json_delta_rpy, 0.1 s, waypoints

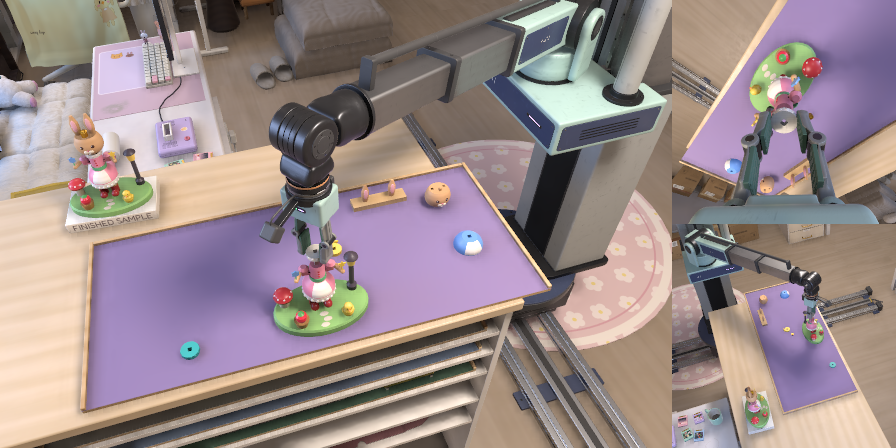R 764 449 1005, 0 0 -100, 68 -74 0, 30. Base. Camera 879 1042 1669, -17 -68 -71, -96 29 -4

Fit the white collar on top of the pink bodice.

{"arm": {"position": {"x": -0.3, "y": 0.1, "z": -0.1}, "grip": 0.00}, "base": {"forward": 0.0, "left": -0.1, "turn_left": 0.0}}
